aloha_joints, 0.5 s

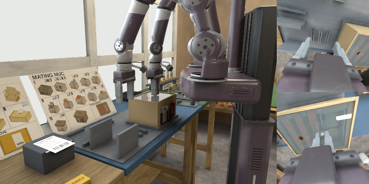R joints -20 0 44 122 0 14 40, 278 -108 144, -1 0 -100, -34 -94 1, 15. L joints -17 14 35 104 0 27 -4, 383 90 156, 0 0 -100, -35 -94 0, 70. Torso joints 756. Base. Camera 142 950 379, 20 -96 -21, -98 -21 -1
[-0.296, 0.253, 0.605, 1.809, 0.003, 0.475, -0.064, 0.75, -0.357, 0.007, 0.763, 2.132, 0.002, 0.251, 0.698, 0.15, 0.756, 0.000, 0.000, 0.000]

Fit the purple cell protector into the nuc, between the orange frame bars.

[-0.296, 0.252, 0.605, 1.810, 0.003, 0.474, -0.064, 0.75, -0.352, -0.025, 0.743, 2.152, 0.000, 0.277, 0.695, 0.31, 0.756, 0.000, 0.000, 0.000]
